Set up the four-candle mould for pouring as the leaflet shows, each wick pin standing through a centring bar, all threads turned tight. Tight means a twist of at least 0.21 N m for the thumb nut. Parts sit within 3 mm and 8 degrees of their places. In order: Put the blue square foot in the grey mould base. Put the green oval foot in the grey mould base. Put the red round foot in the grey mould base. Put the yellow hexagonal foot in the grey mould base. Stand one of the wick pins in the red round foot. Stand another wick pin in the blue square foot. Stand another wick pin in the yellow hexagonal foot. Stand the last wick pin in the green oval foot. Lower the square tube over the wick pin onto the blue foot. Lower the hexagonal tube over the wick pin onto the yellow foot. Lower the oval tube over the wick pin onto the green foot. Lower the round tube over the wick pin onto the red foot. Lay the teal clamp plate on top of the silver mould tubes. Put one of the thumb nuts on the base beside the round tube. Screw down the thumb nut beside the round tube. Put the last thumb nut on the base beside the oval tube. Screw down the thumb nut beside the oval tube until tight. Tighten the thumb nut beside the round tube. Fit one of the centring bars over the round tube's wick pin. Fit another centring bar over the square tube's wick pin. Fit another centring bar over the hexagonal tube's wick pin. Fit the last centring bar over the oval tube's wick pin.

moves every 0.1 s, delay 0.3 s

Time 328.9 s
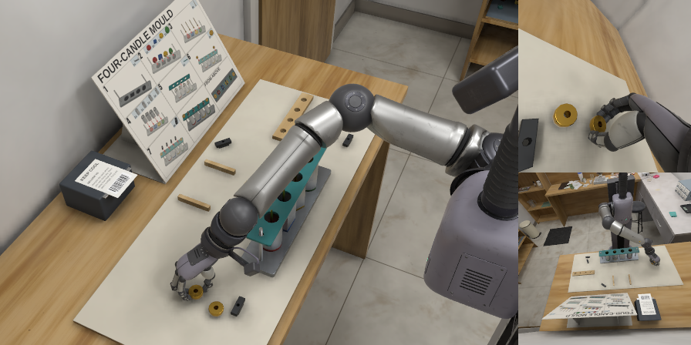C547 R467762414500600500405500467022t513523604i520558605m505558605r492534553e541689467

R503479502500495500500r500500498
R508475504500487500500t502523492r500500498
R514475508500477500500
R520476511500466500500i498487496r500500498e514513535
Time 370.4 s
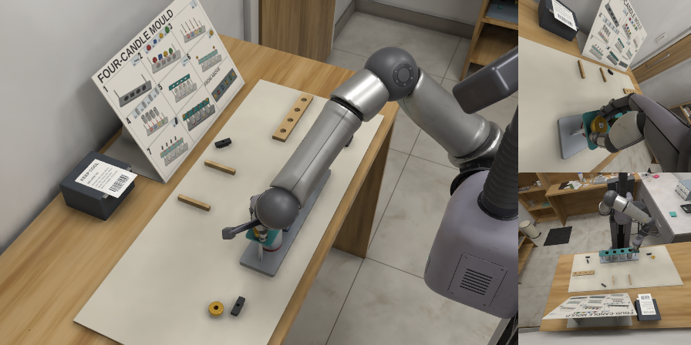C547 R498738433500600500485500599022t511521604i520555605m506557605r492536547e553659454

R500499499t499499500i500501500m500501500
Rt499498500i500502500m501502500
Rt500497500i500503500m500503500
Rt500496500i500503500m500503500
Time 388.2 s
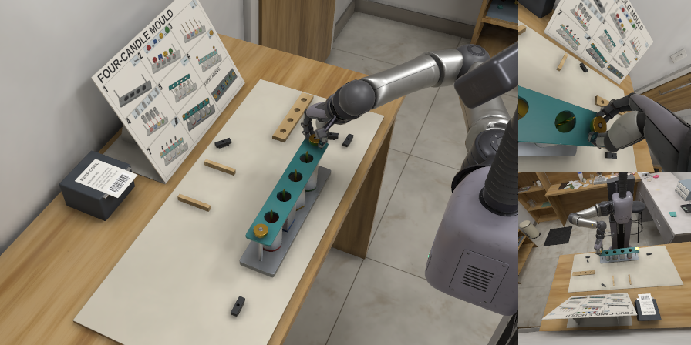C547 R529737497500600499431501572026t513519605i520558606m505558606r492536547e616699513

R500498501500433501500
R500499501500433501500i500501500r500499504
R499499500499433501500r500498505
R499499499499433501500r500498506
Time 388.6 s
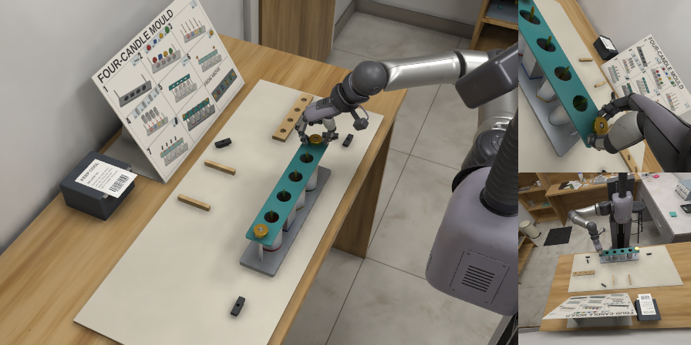C547 R530737497501600500401501511033t512516605i520561606m505562606r492536547e625700511

R499499499499432501500r500499504
R499499499500432501500r500500503
R499499499500432501500r500500502
R500499499500436500500e446507499
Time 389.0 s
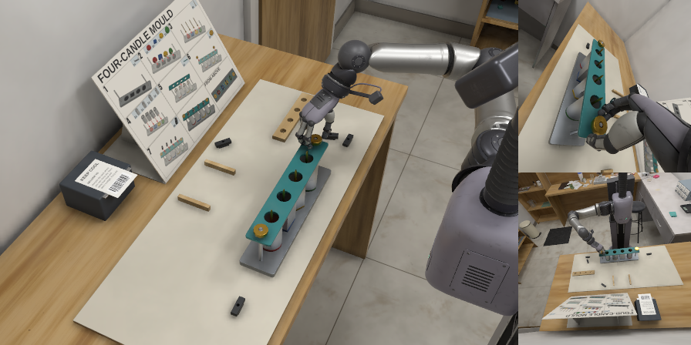C547 R530737497501600500428501430033t512516605i520562606m505562606r492534553e615699513

R500499499499454500500r500500501
hold
Ri500500499
hold
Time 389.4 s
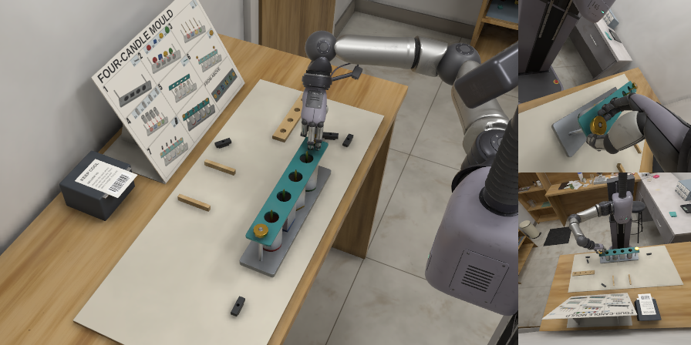C547 R529737497500600500490500401033t512516605i520562606m505562606r492534555e602699513

R500499498501500500500
Rt500505500i500496500m500495500
R500499498501501500500m500494499
R501500499500506500500t500505500i500496500
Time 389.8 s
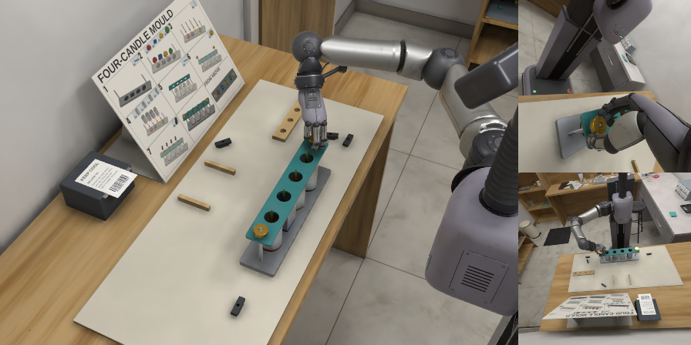C547 R530737497500600499511499401033t512516605i520562605m505562606r492534555e596701513

R501500499500524500500t500501500i500501500m500499500
R501500499500545500500t501510497i500497499m500496498r500500499
R501499499500560500500t502519495i499492498m500492497r500500497
R501499498500567500500t504524492i499489497m499489495
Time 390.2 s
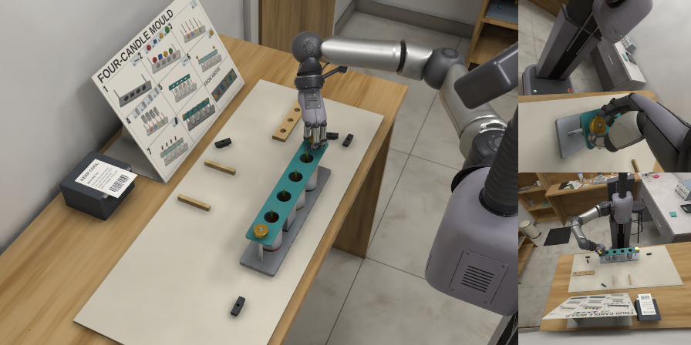C547 R529737497500600500509500400026t512519605i520558605m505557605r492534555e597701513

R501498498500568500500m499488495
R500498498500568501500i499489497r500500498
R500498497500567501500m500488496r500500498
R500498497500566501500t505520494i498490498m500489497r500500498
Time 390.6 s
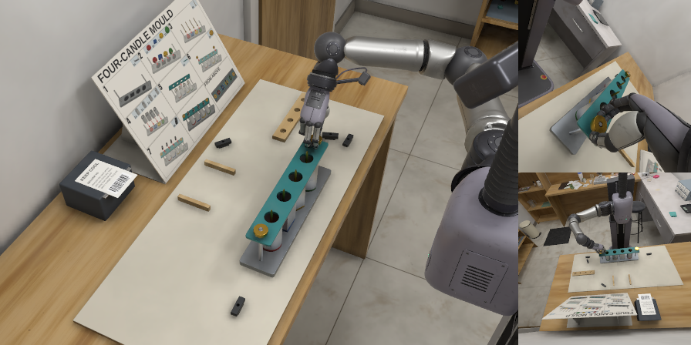C547 R529737497500600501451501413023t511522604i520557605m505557605r492534553e611700513

R500499497500565501500t504518494i498491498m500490497r500500498
R499499497500564501500t504516495i499492498m500491497r500500498
R499499498500565501500t504514496i499493498m500492497r500500498
R499499498500567501500t504512497i499494499m500493498r500501498e467498507
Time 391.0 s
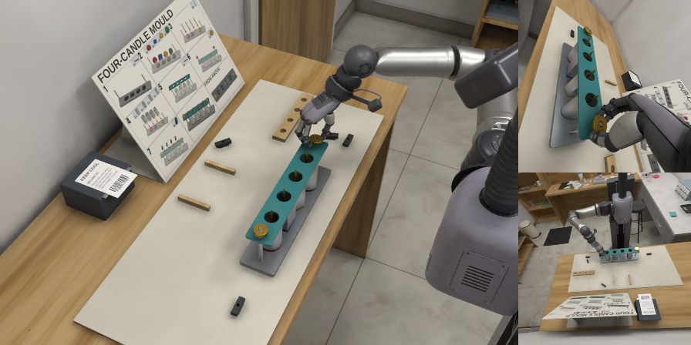C547 R529737497501600501404502474022t511522604i520557605m505557605r492534551e624700511

R499499498501568501500t504511498i499495499
R499499498502565501500
R499498498502547501500r500501499
hold
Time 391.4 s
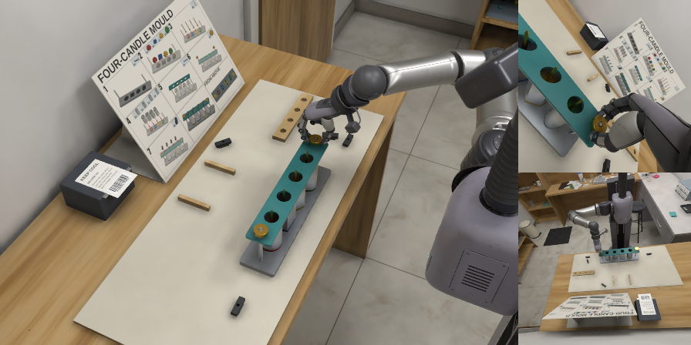C547 R530737497501600499417502556023t512522604i519558605m505557605r492535548e617700513

Rm500494498e490502500
hold
Rt503510498
Ri500495499
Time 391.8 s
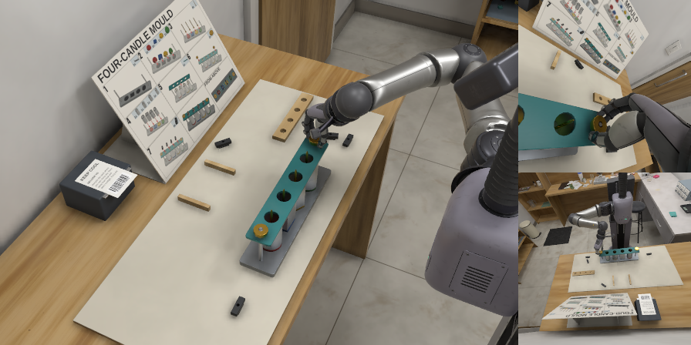C547 R529737497500600500454500589023t512521605i519558605m505557605r492536547e607698513

hold
R499499498500497500500t502507498i500496499m500496498
R499499498500478500500t501502500i500499500m500499500
R499499498500457500500t500499500i500501500m500501500
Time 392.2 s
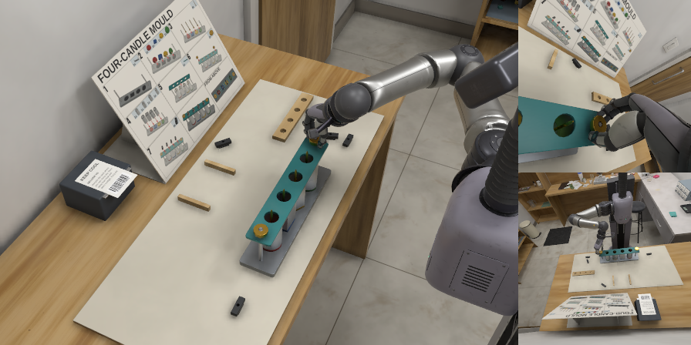C547 R529737497500600500456500590024t512521605i520558605m505557605r492536547e606699513

R500499498500440500500t500498500i499502500m500502500
R500499499500434500500t500497500i499504500m500503500
R500499499500433501500t500496500i500504500m500503500
R500499500500433501500
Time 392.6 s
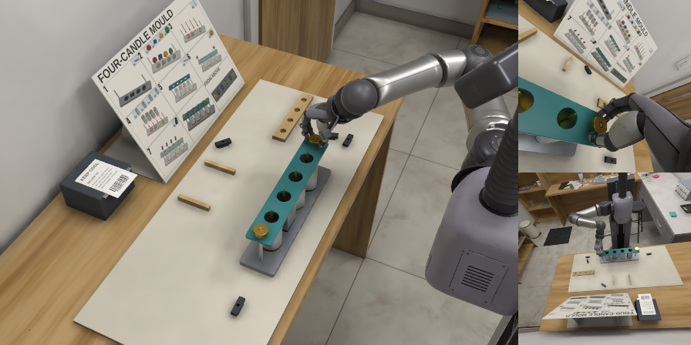C547 R529737497501600500424501565027t512520605i520559605m504559606r492536547e616700513

R500499500499433501500i501500500m500502500
R500499501499433501500i500499500r500499504
R499499500499433501500m501500500
R499499500500432501500r500499505
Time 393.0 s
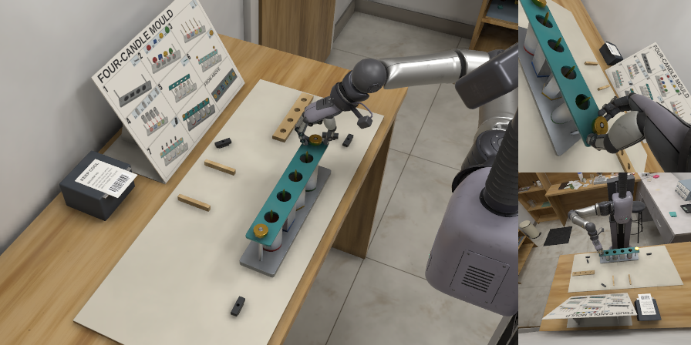C547 R530737497501600501400501502033t512516605i520563605m504562606r492536547e625701511

R499499499500432501500r500499505
R499499498500432501500t500501500
R499499498499432500500i500501500e445504502
R500499498499436500500r500500501
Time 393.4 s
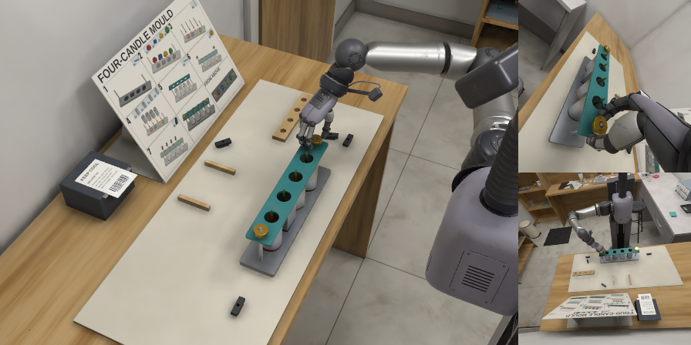C547 R530737497501600501429501430033t512516605i520562605m505562606r492534552e619700512

R500499499499455500500
R500499499500476500500r500500501
hold
hold
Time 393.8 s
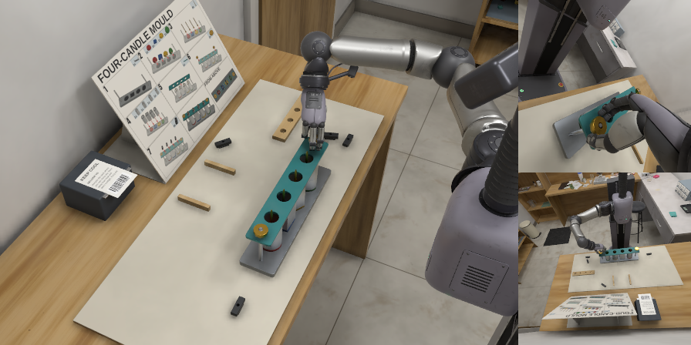C547 R529737497500600499504499400033t512517605i520562605m505562606r492534555e598700513

hold
R500499500501501500500t500505500i500496500m500495500
R500499500501506500500t500506500i500495500m500494500
R500499500500525500500i500495500
R500500499500545500500t500503499i500499500m500498499
